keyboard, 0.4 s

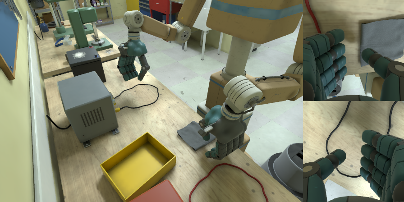R -110 472 808, -5 96 -26, -87 9 49, 30, tips 0 -29 180, 43 26 183, 14 26 183, -14 26 183, -43 26 183. L 203 561 432, -10 98 16, -51 -19 84, 32, tips 0 31 181, 43 -27 183, 14 -27 183, -14 -27 183, -43 -27 183. Camera 1514, -3 63 78, 100 6 0

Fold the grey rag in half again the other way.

L> a18 r34 w25 i2 q19 j3 x1
